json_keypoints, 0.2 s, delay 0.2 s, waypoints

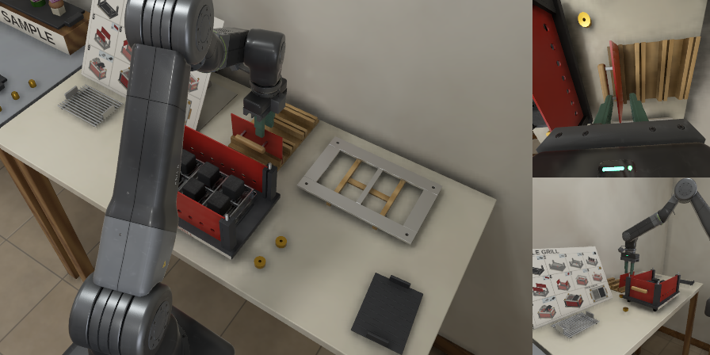R 629 115 109, 0 0 -100, 100 0 0, 30. Base. Camera -95 -343 984, 53 33 -78, 55 -84 2
{"arm": {"points": [629.2, 115.5, 228.8, 604.0, 115.5, 108.8, 653.8, 115.2, 108.7]}, "base": [0.0, 0.0, 0.000]}

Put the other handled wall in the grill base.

{"arm": {"points": [629.4, 115.5, 217.7, 619.4, 115.4, 97.7, 639.4, 115.5, 97.7]}, "base": [-0.1, 0.5, 0.000]}
